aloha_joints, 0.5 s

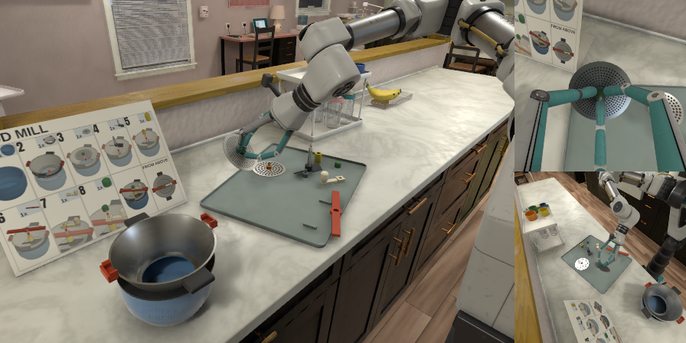R joints 113 43 -109 122 -122 60 11, 580 -58 157, 67 20 -72, -5 -95 -31, 13, tips 0 -12 199, 11 6 199, -11 7 199. Torso joints 403. Base. Camera 24 437 504, 63 -61 -48, -69 -72 2
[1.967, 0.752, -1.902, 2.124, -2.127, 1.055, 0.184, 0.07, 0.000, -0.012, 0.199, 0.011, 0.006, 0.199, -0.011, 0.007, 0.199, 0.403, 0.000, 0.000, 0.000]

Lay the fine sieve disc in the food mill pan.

[1.966, 0.370, -1.772, 1.860, -1.697, 1.246, 0.140, 0.00, 0.000, -0.004, 0.196, 0.000, 0.000, 0.195, 0.001, -0.001, 0.194, 0.403, 0.000, 0.000, 0.000]
